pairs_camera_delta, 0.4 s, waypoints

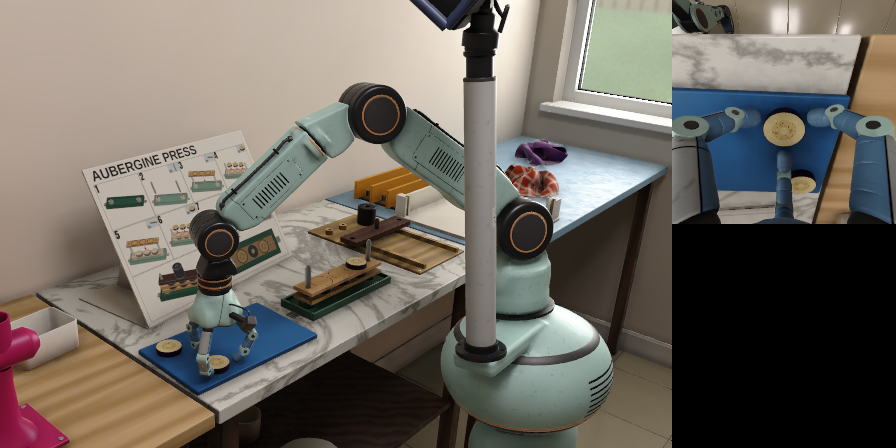R -220 253 1294, -4 93 36, -94 8 -32, 58, tips 0 -37 138, 32 18 138, -32 19 138. Base. Camera 721, 5 -93 -36

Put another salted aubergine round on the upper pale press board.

position x=-1 y=+7 z=+3 rotation rx=+0.0 ry=+0.0 rz=+0.2 grip=-7 thumb thumb_x=+0 thumb_y=+3 thumb_z=-2 index index_x=-4 index_y=-3 index_z=-2 middle middle_x=+4 middle_y=-3 middle_z=-2 | base forward=+0 left=+0 turn_left=+0.0
